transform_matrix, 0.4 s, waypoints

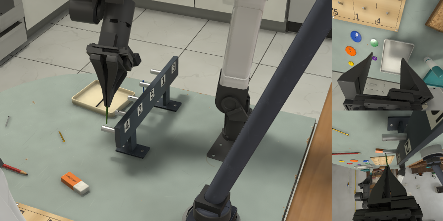R 282 -140 120, -16 71 -69, -97 -26 -4, 2. L 397 293 109, -3 -9 -100, -3 100 -9, 75. Camera -222 607 727, 37 -73 -58, -90 -44 -1
right matrix: 0.209 -0.965 -0.156 0.282 -0.659 -0.257 0.707 -0.140 -0.722 -0.045 -0.690 0.120; gripper: 0.002
left matrix: -0.999 -0.034 -0.026 0.397 -0.031 0.995 -0.090 0.293 0.029 -0.089 -0.996 0.109; gripper: 0.075

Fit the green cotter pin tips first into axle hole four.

right matrix: 0.247 -0.955 -0.163 0.282 -0.648 -0.288 0.705 -0.138 -0.720 -0.068 -0.690 0.120; gripper: 0.000
